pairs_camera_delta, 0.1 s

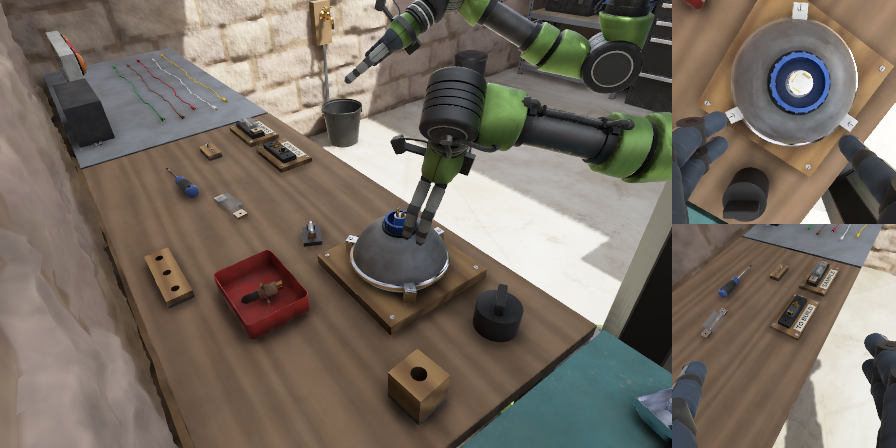R 60 -353 986, -66 38 65, 39 -57 72, 126, tips 0 -75 146, 12 74 147, -12 74 147. L 152 -15 741, -11 75 65, 46 -54 70, 93, tips 0 55 146, 12 -55 147, -12 -55 147. Camera 589, -7 -80 -59

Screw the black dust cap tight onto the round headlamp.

R: position x=+0 y=+0 z=+0 | L: position x=+35 y=+23 z=-20 rotation rx=+3.7 ry=-10.7 rz=+2.2 grip=+1 thumb thumb_x=+0 thumb_y=+0 thumb_z=+0 index index_x=+0 index_y=-1 index_z=+0 middle middle_x=+0 middle_y=-1 middle_z=+0
